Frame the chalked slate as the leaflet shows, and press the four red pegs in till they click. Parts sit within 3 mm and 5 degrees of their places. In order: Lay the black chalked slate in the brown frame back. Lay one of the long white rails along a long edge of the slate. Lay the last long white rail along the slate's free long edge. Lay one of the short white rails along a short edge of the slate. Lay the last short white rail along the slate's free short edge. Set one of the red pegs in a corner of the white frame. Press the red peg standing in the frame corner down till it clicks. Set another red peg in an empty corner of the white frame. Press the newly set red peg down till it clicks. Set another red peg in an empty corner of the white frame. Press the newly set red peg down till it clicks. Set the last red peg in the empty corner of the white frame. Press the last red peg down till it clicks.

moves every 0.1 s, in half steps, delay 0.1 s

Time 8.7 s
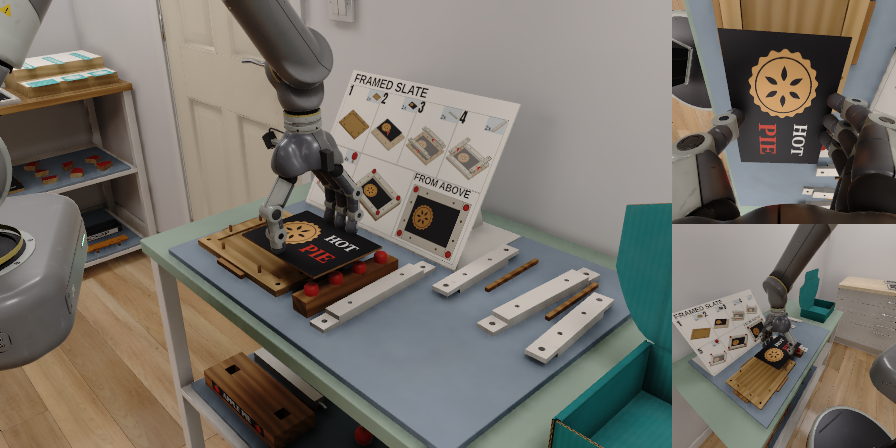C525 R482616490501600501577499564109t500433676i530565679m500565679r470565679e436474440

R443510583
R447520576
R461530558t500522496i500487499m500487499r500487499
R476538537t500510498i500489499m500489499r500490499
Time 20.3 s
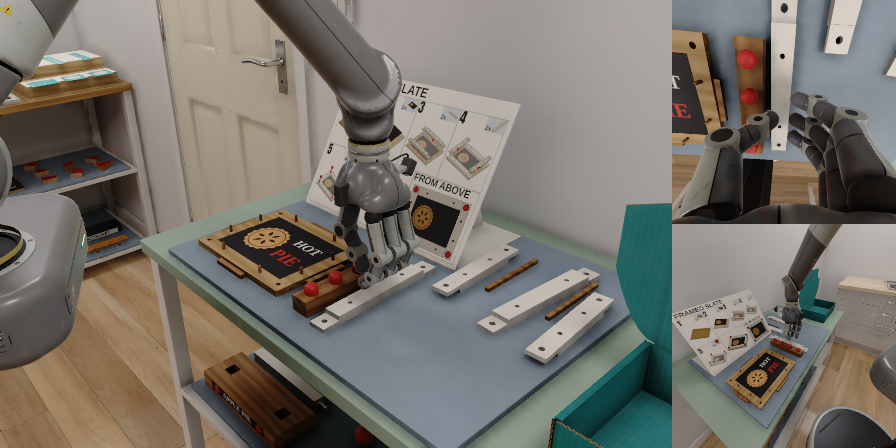C525 R509621462500600499567499426012t500481676i530516678m500517678r470517678e444480443

R500512500
R500510500
R500508500
hold
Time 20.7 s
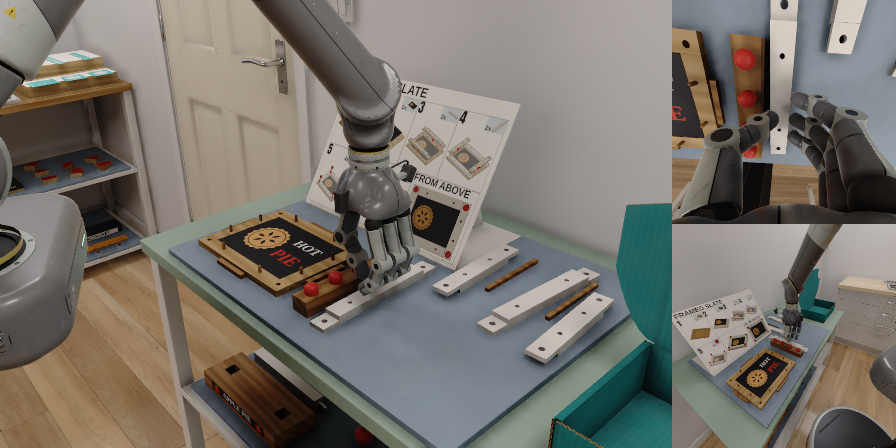C525 R509624462500600499568499426012t500481676i530516678m500517678r470517678e445482444

R500502500
hold
hold
R498506499
R498512499501500498500
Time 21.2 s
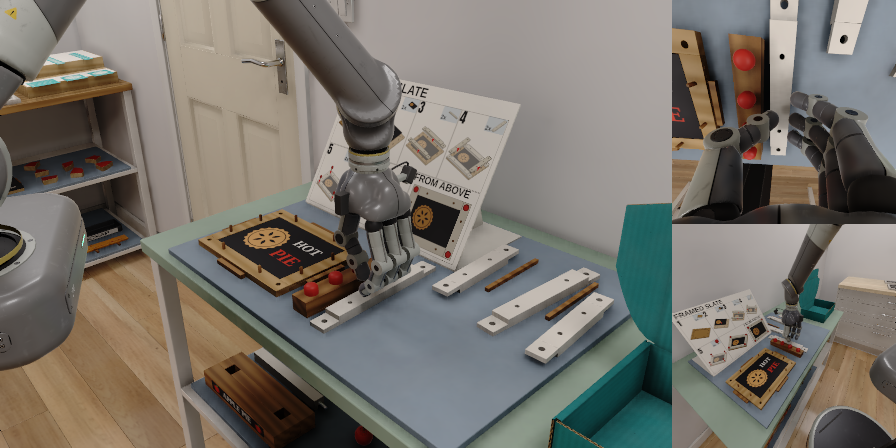C525 R509625462500600499568499426012t500481676i530516678m500517678r470517678e446482444

R499518497
R499520497
R500518500
R502512501t500504500i500496500m500497500r500497500
